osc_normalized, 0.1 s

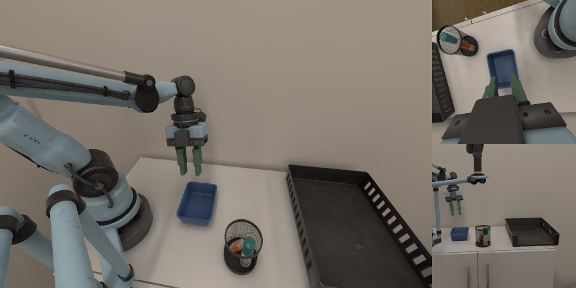R 200 -56 945, -16 -32 -93, -70 70 -12, 30. Camera 52 -370 1282, 48 65 -59, 80 -60 0

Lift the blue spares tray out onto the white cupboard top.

[0.014, -0.005, 0.020, 0.000, 0.000, 0.000, 0.35]
